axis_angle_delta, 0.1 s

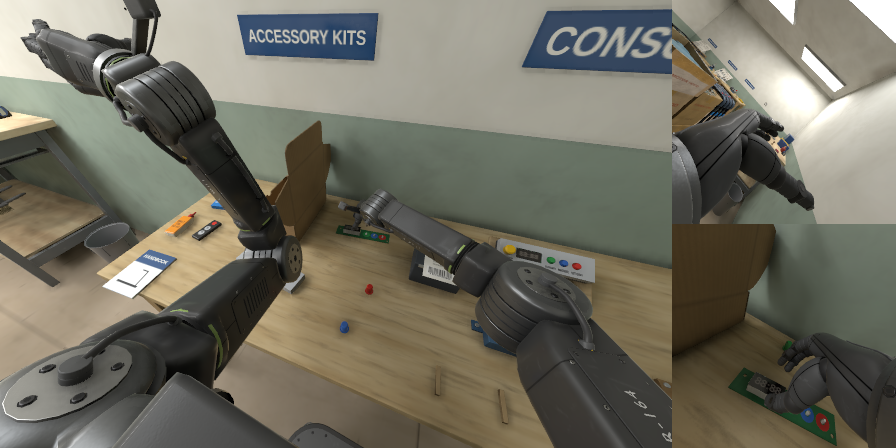R 634 192 852, 5 35 -94, 98 14 11, 40, tips 12 13 105, 20 66 105, 5 65 105, -8 34 56, -18 33 51. L 363 506 1297, 70 70 14, 72 -68 -17, 81, tips 13 10 103, 18 -89 104, 3 -89 105, -11 -90 102, -24 -88 86. Base. Head 24 42. Camera 131 36 1313, 68 30 -67, 41 -91 0

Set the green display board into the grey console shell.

right position: 0.2 0.2 -1.5; gripper: 4.0; thumb: 0.0 0.0 0.0; index: 0.0 0.0 0.0; middle: 0.0 0.0 0.0; ring: 0.0 0.0 0.0; little: 0.0 0.1 0.0
left position: 0.0 0.0 0.0; rotation: 0.42 -0.88 -0.22 0.1
base: 0.0 0.0 0.0
